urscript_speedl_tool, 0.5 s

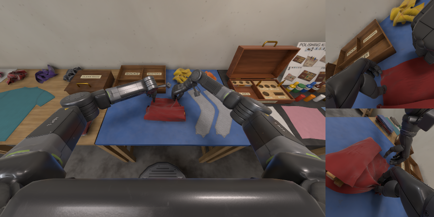R 98 591 497, 0 100 8, -100 0 1, 0, tips 17 44 125, 21 57 125, 3 50 127, -12 47 122, -27 48 110. L -64 588 501, 0 99 -11, 12 -11 -99, 36, tips 15 -22 124, 21 -72 125, 4 -72 125, -12 -73 121, -27 -75 109. Base. Head 0 54. Camera 624, 0 82 57, 100 0 0

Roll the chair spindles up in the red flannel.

speedl(in_tool([0.000, -0.001, 0.000, 0.00, 0.00, 0.00]), a=5) # right
rq_move(255) # right
set_thumb([0.000, 0.000, 0.000]) # right
set_index([0.000, 0.000, 0.000]) # right
set_middle([0.000, 0.000, 0.000]) # right
set_ring([0.000, 0.000, 0.000]) # right
set_little([0.000, 0.000, 0.000]) # right
speedl(in_tool([0.021, -0.013, 0.035, 0.17, 0.03, -0.07]), a=5) # left
rq_move(159) # left
set_thumb([0.000, 0.000, 0.000]) # left
set_index([0.000, 0.000, 0.000]) # left
set_middle([0.000, 0.000, 0.000]) # left
set_ring([0.000, 0.000, 0.000]) # left
set_little([0.000, 0.000, 0.000]) # left
set_base([0.000, 0.000, 0.000])
set_head([0.00, 0.00])
